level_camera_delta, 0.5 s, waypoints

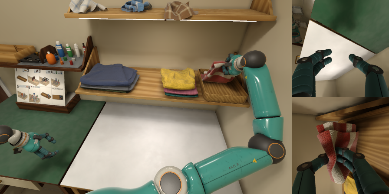R 408 341 698, 12 53 84, -7 85 -52, 5, tips 0 -29 145, 12 -7 144, -12 -6 144. L -464 636 439, 32 87 37, -41 -23 88, 43, tips 0 30 146, 12 -30 146, -12 -29 146. Base. Camera 1601, -1 60 80, 100 1 0

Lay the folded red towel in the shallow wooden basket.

R496539468477501503495t500526490i500487491m500486491 L500500500500500500499t500500500i500500500m500500500 B500500500
